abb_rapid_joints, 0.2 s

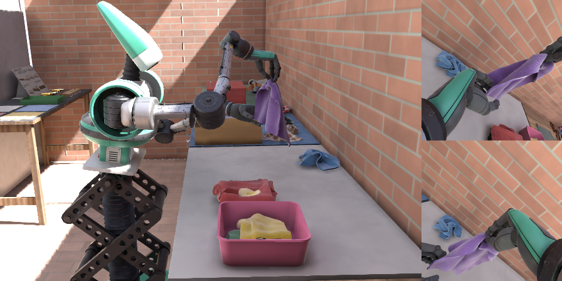R joints 96 11 -52 92 35 -93 47, 585 46 403, 37 8 -93, 91 19 38, 0, tips 15 36 124, 22 49 125, 2 49 126, -13 47 121, -27 48 109. L joints 19 38 -12 129 41 -42 92, 530 90 245, 33 -93 -18, -94 -34 6, 28, tips 15 -26 124, 21 -68 125, 4 -69 126, -13 -68 122, -28 -71 109. Torso joints 224. Base. Camera 348 -1543 600, 0 96 -27, 100 0 -2
T_ROB_R: MoveAbsJ [95.6,10.8,-51.5,92.0,35.2,-93.2,46.8], vmax, fine, tool0;
T_ROB_R: g_MoveTo 0.0;
T_ROB_R: Set_thumb [14.6,35.6,124.3];
T_ROB_R: Set_index [21.9,49.1,125.3];
T_ROB_R: Set_middle [1.6,49.1,126.2];
T_ROB_R: Set_ring [-12.7,47.0,121.3];
T_ROB_R: Set_little [-27.4,48.5,109.4];
T_ROB_L: MoveAbsJ [19.0,38.2,-12.4,129.0,41.2,-41.8,92.4], vmax, fine, tool0;
T_ROB_L: g_MoveTo 27.8;
T_ROB_L: Set_thumb [14.8,-25.6,124.0];
T_ROB_L: Set_index [20.8,-68.3,125.0];
T_ROB_L: Set_middle [4.1,-68.5,125.6];
T_ROB_L: Set_ring [-12.8,-68.2,122.1];
T_ROB_L: Set_little [-27.8,-70.7,109.4];
Set_torso [223.6];
Set_base [0.0,0.0,0.0];

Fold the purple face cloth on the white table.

T_ROB_R: Set_thumb [19.8,74.0,104.5];
T_ROB_R: Set_index [17.7,26.9,113.9];
T_ROB_R: Set_middle [5.5,37.5,119.6];
T_ROB_R: Set_ring [-12.6,47.6,121.6];
T_ROB_R: Set_little [-27.5,49.2,109.4];
T_ROB_L: MoveAbsJ [19.0,38.3,-12.4,129.0,41.3,-41.8,92.4], vmax, fine, tool0;
T_ROB_L: g_MoveTo 20.6;
T_ROB_L: Set_thumb [14.8,-29.0,123.9];
T_ROB_L: Set_index [20.8,-65.0,124.9];
T_ROB_L: Set_middle [4.1,-62.5,124.6];
T_ROB_L: Set_ring [-12.8,-62.2,121.1];
T_ROB_L: Set_little [-27.8,-65.7,109.4];
Set_base [0.0,0.1,0.0];
